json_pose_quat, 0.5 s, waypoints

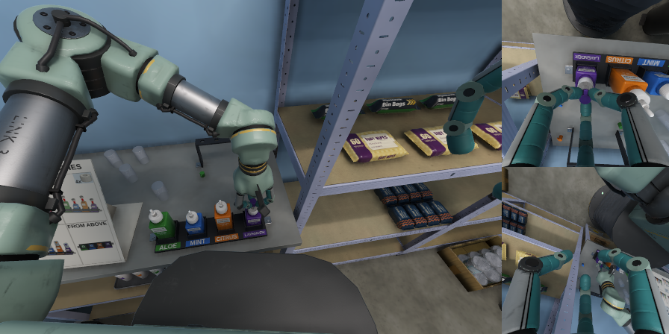R 228 -221 1314, 0 0 -100, -8 100 0, 45, tips 0 -31 147, 26 15 146, -26 15 146. L 379 6 981, 2 -1 -100, -71 70 -2, 11, tips 0 14 145, 13 -6 145, -11 -5 145. Base. Camera 102 2 1445, 65 2 -76, 4 -100 0
{"right": {"position": [0.228, -0.221, 1.314], "rotation": [0.002, -0.041, 0.999, -0.001], "gripper": 0.045, "thumb": [0.000, -0.031, 0.147], "index": [0.026, 0.015, 0.146], "middle": [-0.026, 0.015, 0.146]}, "left": {"position": [0.379, 0.006, 0.981], "rotation": [0.009, -0.385, 0.923, -0.007], "gripper": 0.011, "thumb": [0.000, 0.014, 0.145], "index": [0.013, -0.006, 0.145], "middle": [-0.011, -0.005, 0.145]}, "base": [0.000, 0.000, 0.000]}

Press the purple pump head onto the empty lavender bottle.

{"right": {"position": [0.229, -0.221, 1.314], "rotation": [0.001, -0.041, 0.999, -0.001], "index": [0.026, 0.016, 0.147], "middle": [-0.026, 0.016, 0.147]}, "left": {"position": [0.380, 0.006, 0.983], "rotation": [0.008, -0.385, 0.923, -0.006], "gripper": 0.015, "thumb": [0.000, 0.017, 0.146], "index": [0.015, -0.007, 0.146], "middle": [-0.014, -0.006, 0.145]}}
